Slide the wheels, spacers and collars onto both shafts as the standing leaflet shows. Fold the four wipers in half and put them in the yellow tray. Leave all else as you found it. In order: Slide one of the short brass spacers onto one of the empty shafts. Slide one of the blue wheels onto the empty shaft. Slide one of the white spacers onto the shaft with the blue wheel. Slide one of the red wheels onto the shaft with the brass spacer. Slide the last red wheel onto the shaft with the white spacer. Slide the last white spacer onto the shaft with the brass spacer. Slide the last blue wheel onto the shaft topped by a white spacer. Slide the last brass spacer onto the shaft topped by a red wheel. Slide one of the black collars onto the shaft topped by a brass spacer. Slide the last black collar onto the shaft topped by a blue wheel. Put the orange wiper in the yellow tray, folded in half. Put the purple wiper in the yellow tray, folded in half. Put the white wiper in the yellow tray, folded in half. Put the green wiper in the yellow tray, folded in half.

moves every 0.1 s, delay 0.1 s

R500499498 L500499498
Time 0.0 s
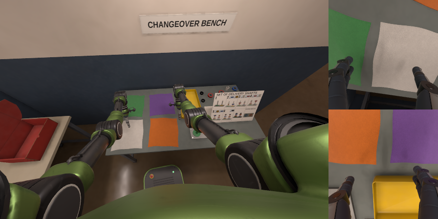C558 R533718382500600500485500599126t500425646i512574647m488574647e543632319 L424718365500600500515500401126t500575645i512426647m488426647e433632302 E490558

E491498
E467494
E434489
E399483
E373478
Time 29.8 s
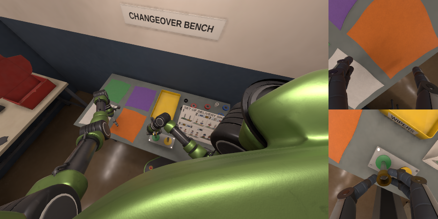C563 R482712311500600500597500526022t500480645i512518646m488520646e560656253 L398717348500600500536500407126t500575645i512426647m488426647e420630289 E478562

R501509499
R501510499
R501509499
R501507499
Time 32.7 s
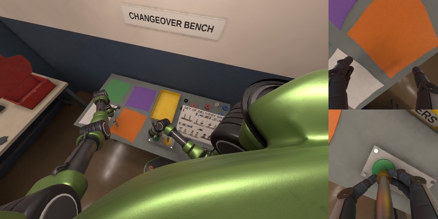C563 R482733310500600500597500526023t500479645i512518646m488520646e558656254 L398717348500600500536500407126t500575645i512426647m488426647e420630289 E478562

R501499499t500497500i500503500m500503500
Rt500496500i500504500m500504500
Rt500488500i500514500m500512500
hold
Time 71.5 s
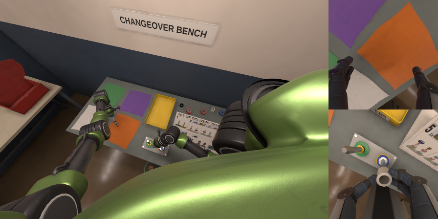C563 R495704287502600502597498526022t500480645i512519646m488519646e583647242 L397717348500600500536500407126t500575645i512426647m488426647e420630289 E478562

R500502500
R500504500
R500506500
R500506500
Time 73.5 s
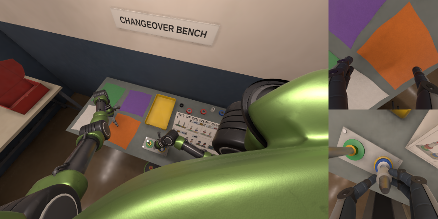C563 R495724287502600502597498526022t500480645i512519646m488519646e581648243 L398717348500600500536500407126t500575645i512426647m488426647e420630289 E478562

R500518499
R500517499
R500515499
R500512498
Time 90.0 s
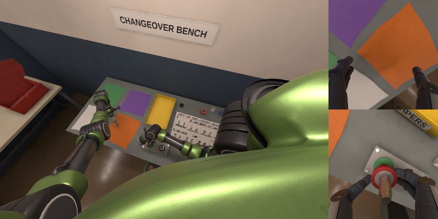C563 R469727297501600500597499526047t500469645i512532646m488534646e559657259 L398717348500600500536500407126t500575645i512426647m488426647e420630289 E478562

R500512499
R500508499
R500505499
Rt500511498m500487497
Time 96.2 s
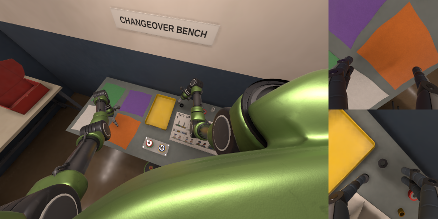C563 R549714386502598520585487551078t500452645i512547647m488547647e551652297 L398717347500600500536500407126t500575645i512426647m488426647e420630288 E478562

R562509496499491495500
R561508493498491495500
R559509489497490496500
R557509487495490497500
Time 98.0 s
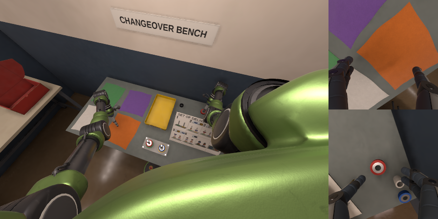C563 R601724374503600506563493577078t500452645i512547647m488547647e571642311 L397717347500600500536500407126t500575645i512426647m488426647e420630288 E478562

R499501499 L500501498e499500503
R499507499e500508502 L500508498e499506503
R499516499e500517502 L500517498e499514503
R499523499e500523502 L500524498e499520503
R499525499e500526501 L499524499e499524502
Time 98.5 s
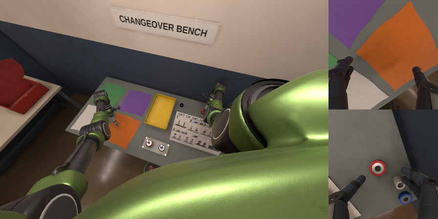C563 R601724374503600506563493577078t500452645i512547647m488547647e571643311 L398717347500600500536500407126t500575645i512426647m488426647e420631288 E478562

R499519499e500521501 L499519499e499520502
hold
R500502498
L500500497
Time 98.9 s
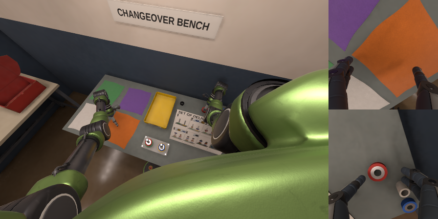C563 R601723374503600506563493577078t500452645i512547647m488547647e571642311 L397717348500600500536500407126t500575645i512426647m488426647e420630288 E478562

hold
hold
hold
R499501498499499500500
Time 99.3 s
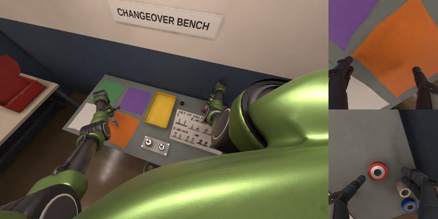C563 R601724374503600506563493577078t500452645i512547647m488547647e571642311 L397717347500600500536500407126t500575645i512426647m488426647e420630288 E478562

R498504497498498500500
R498508495497496501500
R497510494496495502500
R497512493496495502500
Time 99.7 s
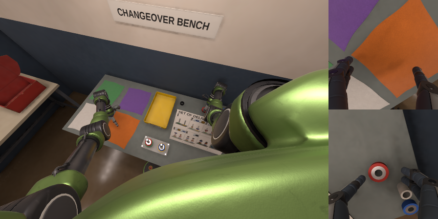C563 R601726374502600504561496579078t500452645i512547647m488547647e572641312 L397717347500600500536500407126t500575645i512426647m488426647e420630288 E478562

R497512494497496502500
R498513494498498501500
R498513494
R498511495
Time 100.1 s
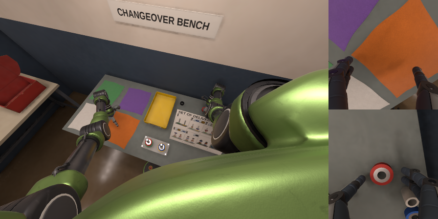C563 R600731372500600500557500582078t500452645i512547647m488547647e574638316 L397717347500600500536500407126t500575645i512426647m488426647e420630288 E478562

R498508496
hold
R499501498
hold
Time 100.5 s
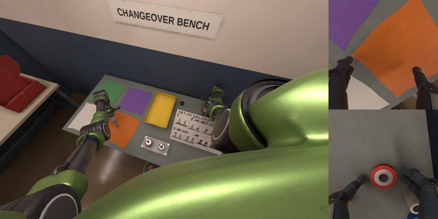C563 R599733371500600500557500582078t500452645i512547647m488547647e574637317 L397717347500600500536500407126t500575645i512426647m488426647e420630288 E478562

hold
Rt500505500i500496500m500496500
Rt500512500i500488500m500488500
Rt500512500
Rt500512500i500488500m500488500
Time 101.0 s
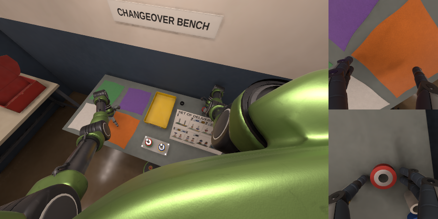C563 R599733371500600500557500582061t500461645i512539647m488539647e574637317 L397717347500600500536500407126t500575645i512426647m488426647e420630288 E478562

Rt500512500i500488500m500488500
Rt500502500i500498500m500498500
Rt500506499i500496499m500496499
Rt500511497i500492498m500494498
Rt500513497i500490498m500491498
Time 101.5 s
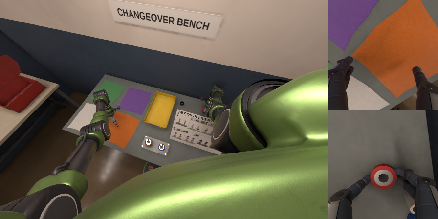C563 R599733371500600500557500582049t500467645i512533647m488533646e574637317 L397717347500600500536500407126t500575645i512426647m488426647e420630288 E478562

Rt500514497i500488498m500490498
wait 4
R499498498
hold
hold
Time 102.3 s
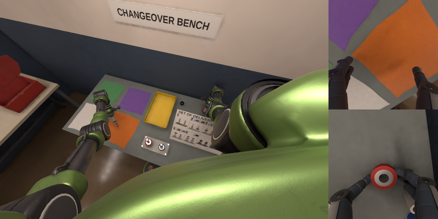C563 R599733371500600500557500582047t500468645i512533647m488532646e574637317 L397717347500600500536500407126t500575645i512426647m488426647e420630288 E478562

hold
R501494503501502499500
R503489509503504499500
R505482516505506498500
R504476520506509498500
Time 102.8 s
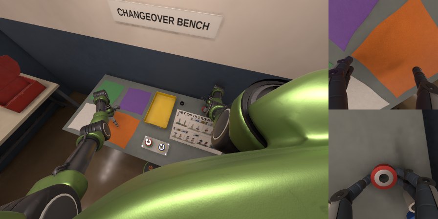C563 R600731373501600502560498580047t500468645i512533647m488532646e574637317 L397717347500600500536500407126t500575645i512426647m488426647e420630288 E478562

R497470526507513499500
R487467531507517500500
R474465534508519501500
R465466533507520501500
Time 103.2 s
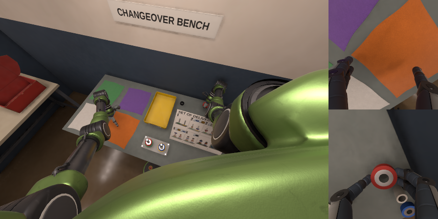C563 R599722383503600509571491570047t500468645i512533647m488532646e572639316 L397717347500600500536500407126t500575645i512426647m488426647e420630288 E478562

R457468528507519501500
R453471521506517502500
R449472515504513502500
R447473511501508503500
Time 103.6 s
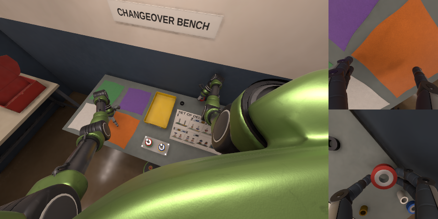C563 R585712393505599515585488552047t500468645i512533647m488532646e565643313 L397717347500600500536500407126t500575645i512426647m488426647e420630288 E478562

R443474509499505503500
R440475508499504503500
R437476507499503503500
R436477506499503503500
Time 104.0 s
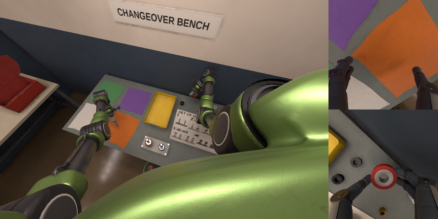C563 R566703397503599514588490546047t500468645i512533647m488532646e558644312 L397717347500600500536500407126t500575645i512426647m488426647e420630288 E478562

R436479505498503503500
R438481503498504503500
R442484502498504503500
R447487500499504503500
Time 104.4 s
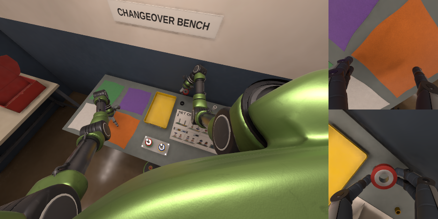C563 R545697399501599512590494542047t500468645i512533647m488532646e551644313 L398717347500600500536500407126t500575645i512426647m488426647e420631288 E478562

R453492497499503502500
R458495493499504502500
R461498486499504502500
R462499478499505501500
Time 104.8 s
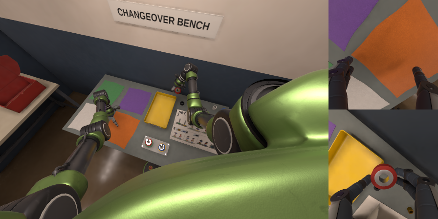C563 R529694399500599511592496538047t500468645i512533647m488532646e546645312 L398717347500600500536500407126t500575645i512426647m488426647e420631288 E478562

R461500468499505501500
R460500460498505501500
R460500453498505501500
R460500447498505501500
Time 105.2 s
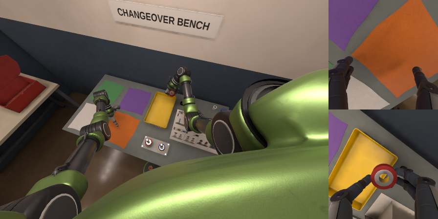C563 R515694389499600509594498533047t500468645i512533647m488532646e542650302 L398717347500600500536500407126t500575645i512426647m488426647e420631288 E478562

R462500442499505501500
R464500438499505501500
R466500437498505501500
R469500436498505501500
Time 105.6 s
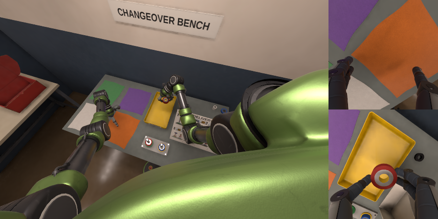C563 R502695370499600508596499527047t500468645i512533647m488532646e541655285 L398717347500600500536500407126t500575645i512426647m488426647e420630288 E478562

R473500436498505501500
R478500437498505501500
R483500439
R489500441498502500500
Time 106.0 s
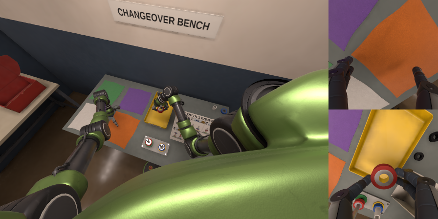C563 R493695349499600506598500521047t500468645i512533647m488532646e545657270 L398717348500600500536500407126t500575645i512426647m488426647e420630288 E478562

R495499442498500500500
R500498441498498499500
R505498440
R508498439498497499500
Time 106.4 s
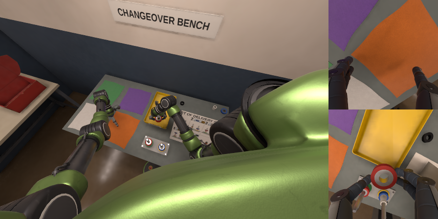C563 R490695329500600504598499521047t500468645i512533647m488532646e553657257 L398717348500600500536500407126t500575645i512426647m488426647e420630289 E478562

R511498439
R511498439498497500500
R511499439
R510500441498497500500
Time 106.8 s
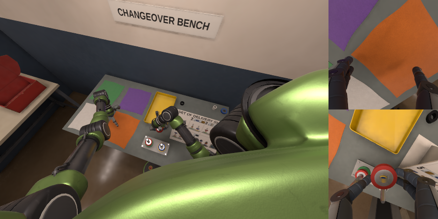C563 R493694309500600503597499524047t500468645i512533647m488532646e565653244 L398717348500600500536500407126t500575645i512426647m488426647e420630289 E478562

R508503447
R506506455
R504508465
R503507474
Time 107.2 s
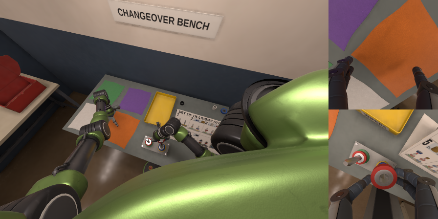C562 R495695292501600502596499526047t500468645i512533647m488532646e579648241 L397717348500600500536500407126t500575645i512426647m488426647e420630289 E478562

R502504485
hold
R500500497
hold
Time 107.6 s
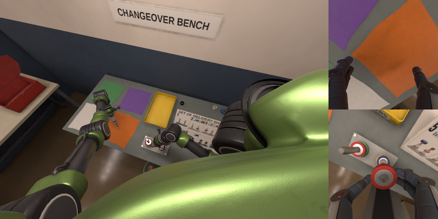C563 R495697287501600501596499526047t500468645i512533647m488532646e583647241 L397717348500600500536500407126t500575645i512426647m488426647e420630289 E478562

hold
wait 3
R501500500
hold
hold
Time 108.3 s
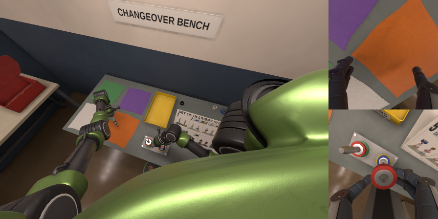C563 R495697287500600501596499526047t500468645i512533647m488532646e582647241 L398717348500600500536500407126t500575645i512426647m488426647e420630289 E478562

hold
R500502499
R500503499501501499500
R500505499
R500505499
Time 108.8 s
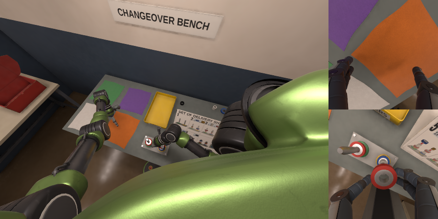C563 R495698287501600502597498526047t500468645i512533647m488532646e583647241 L398717348500600500536500407126t500575645i512426647m488426647e420630289 E478562

R501506499
R501506499
R501507499
R500508499
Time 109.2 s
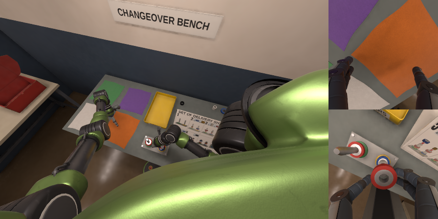C563 R496700287501600502597498526047t500468645i512533647m488532646e583647241 L398717348500600500536500407126t500575645i512426647m488426647e420630289 E478562

R500509499
R500510499
R500513499
R501515499
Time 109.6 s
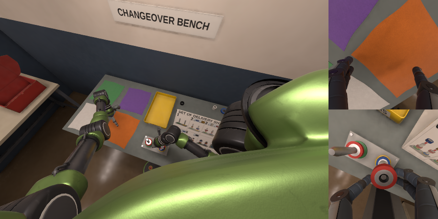C563 R495704287501600502597498525047t500468645i512533647m488532646e583647241 L398717348500600500536500407126t500575645i512426647m488426647e420630289 E478562

R501518499
R501518499
R501519499
R501518499
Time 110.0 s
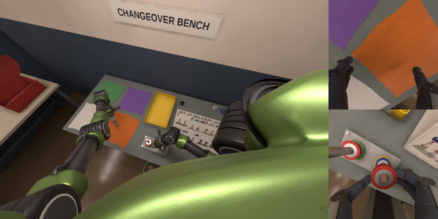C563 R496710287501600502597498525047t500468645i512533647m488532646e583647241 L398717348500600500536500407126t500575645i512426647m488426647e420630289 E478562

R501516499
R501512499
R501509499
R501507499
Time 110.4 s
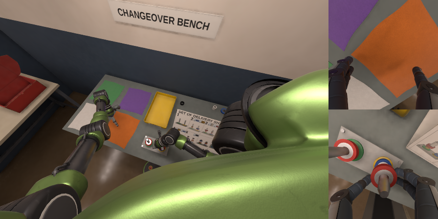C563 R496714287501600502597498525047t500468645i512533647m488532646e582647241 L398717348500600500536500407126t500575645i512426647m488426647e420630289 E478562

R501505499
R500503499
hold
hold
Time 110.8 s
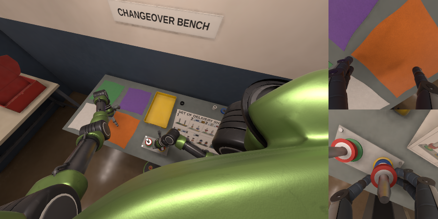C563 R496716287501600502597498526047t500468645i512533647m488532646e582647242 L398717348500600500536500407126t500575645i512426647m488426647e420630289 E478562

R501501499t500509498i500491498m500492499
Rt500503500i500497500m500497500
Rt500499500i500501500m500501500
Rt500498500i500502500m500502500
Rt500497500i500503500m500504500
Rt500496500i500504500m500505500
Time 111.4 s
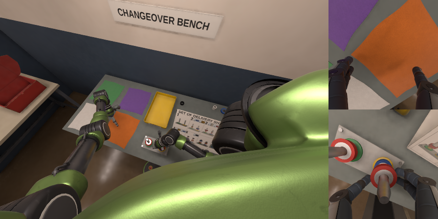C563 R496716287501600502597498525052t500465645i512535647m488534646e582647242 L398717348500600500536500407126t500575645i512426647m488426647e420630289 E478562

Rt500488500i500511500m500511500
Ri500509500
Rt500492500
hold
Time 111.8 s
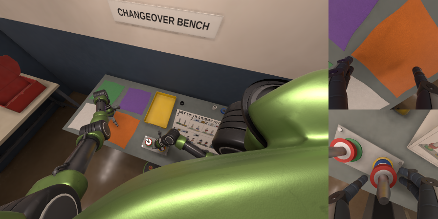C563 R496716287501600502597498526072t500455645i512544647m488544647e582647242 L397717348500600500536500407126t500575645i512426647m488426647e420630289 E478562

R500498499
R500494499
R500488499
R500477499
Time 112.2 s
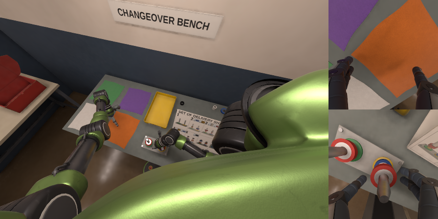C563 R496715287501600502597498525073t500454645i512544647m488545646e582647241 L398717348500600500536500407126t500575645i512426647m488426647e420630289 E478562

R500468499t500505500i500496500m500496500
R500461499t500506500i500495500m500495500
R500461499m500495500
R500466499t500505500i500495500m500495500
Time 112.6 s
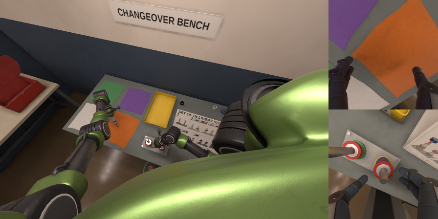C563 R496703287501600502597498525065t500459645i512541647m488541646e583647241 L398717348500600500536500407126t500575645i512426647m488426647e420630289 E478562

R500474499t500502500i500499500m500499500
R500484499t500506500i500496500m500496500
Rt500502500i500498500m500498500
Rt500507499i500494499m500494499
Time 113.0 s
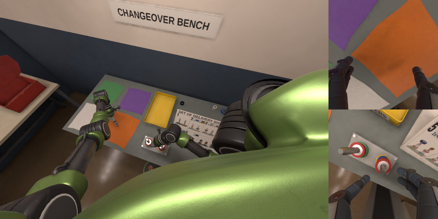C563 R495696287501600502597498526057t500464645i512537647m488538647e583647241 L398717348500600500536500407126t500575645i512426647m488426647e420630289 E478562

Rt500499500i500499500m500499500
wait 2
R501497499 L500496499e500496501
R501490499e499491499 L500490499e500489501
R500481499e499482500 L500481499e500481501
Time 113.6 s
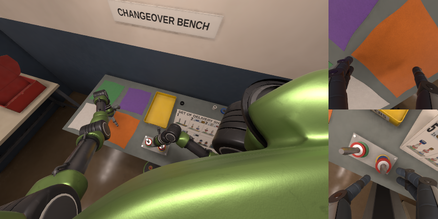C563 R496696287501600502597498525056t500463645i512536647m488536646e583646241 L397717348500600500536500407126t500575645i512426647m488426647e420630289 E478562

R500475498e499476500 L501475499e500475501
R500475498e499474500 L501474498e499472502
R500480499e499479500 L501479498e499476502
hold
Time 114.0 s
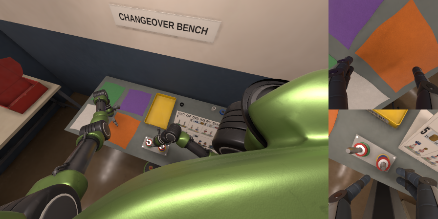C563 R495696287501600502597498525056t500463645i512536647m488536646e583647241 L398717348500600500536500407126t500575645i512426647m488426647e420630289 E478562

hold
hold
R497500510501498501500
R493501522502496501500
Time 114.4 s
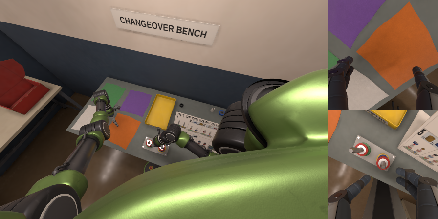C563 R495697287501600502597498526056t500463645i512536647m488536646e582647241 L397717348500600500536500407126t500575645i512426647m488426647e420630289 E478562

R489503539503493501500
R486504552504490501500
R485505560504489501500
R486505562504489501500
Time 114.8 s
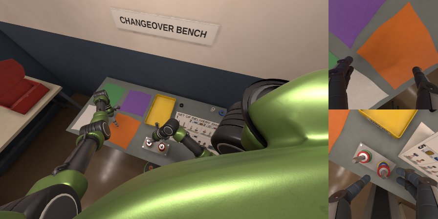C562 R492698301500600505594499534056t500463645i512536647m488536646e567653245 L397717348500600500536500407126t500575645i512426647m488426647e420630289 E478562

R489505560505489501500
R492505558505489501500
R496505556505488501500
R499505555505488501500
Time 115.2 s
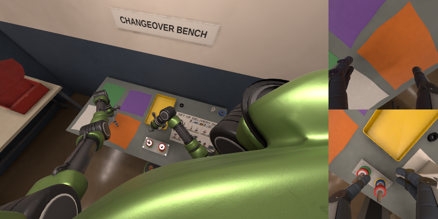C563 R489700321497599510589498546056t500463645i512536647m488536646e554657255 L398717348500600500536500407126t500575645i512426647m488426647e420630288 E478562

R502505553505489501500
R504505552505489501500
R508505550506487499500
R511505549508485498500
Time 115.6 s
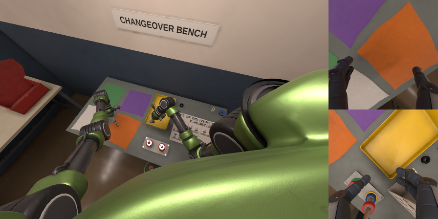C563 R489702340494599515582496557056t500463645i512536647m488536646e546658267 L398717348500600500536500407126t500575645i512426647m488426647e420630289 E478562

R515506549509483496500
R518506549510483495500
R522505549510482494500
R525505548510482494500
